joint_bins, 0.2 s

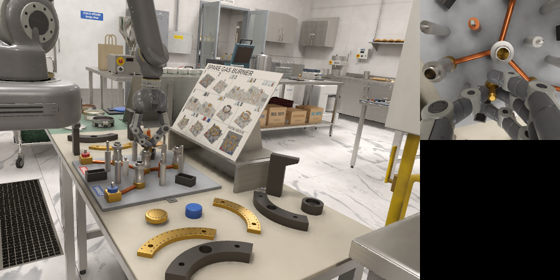R joints -37 35 -2 122 -4 27 -139, 420 258 101, 0 0 -100, -97 25 0, 8, tips 0 -13 175, 30 4 174, 0 18 178, -30 2 173. Torso joints 842. Base. Camera 66 -740 405, 49 83 -27, 87 -49 8

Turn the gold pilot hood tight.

106 129 103 129 163 128 187 0 128 126 130 128 130 129 128 129 128 128 129 128 128 128 128 128
